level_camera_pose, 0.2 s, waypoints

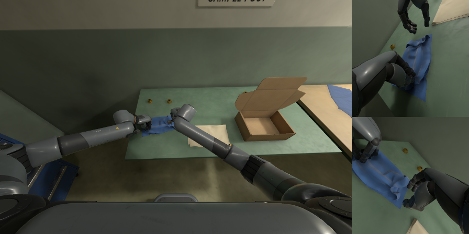R -2 620 453, -1 100 1, -35 -2 94, 34, tips 17 21 124, 26 72 125, 6 72 125, -15 72 121. L -184 653 419, 0 100 -1, -62 -1 -79, 0, tips 15 -40 124, 24 -53 126, 6 -51 125, -13 -48 121. Base. Head 0 52. Camera 685, 0 79 61, 100 0 0
R499655363499600501465498594034t500500500i500500500m500500500r500500500 L454663355500600499438499421000t500500500i500500500m500500500r500500500 B500500500 E500500

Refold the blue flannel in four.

R503651364499600501454498589034m500499500 Lt507465482i498526487m500511494
